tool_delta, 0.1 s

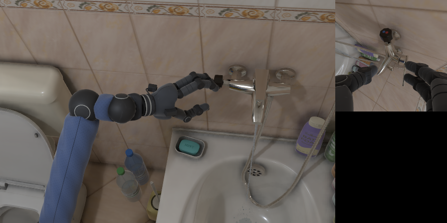R -12 1072 658, 85 41 34, 30 -89 35, 59, tips 0 -41 177, 15 40 178, -15 40 178. Camera 2115, -10 86 50, 99 12 0

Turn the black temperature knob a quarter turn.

R530491508502505482501t500500500i500501500m500501500
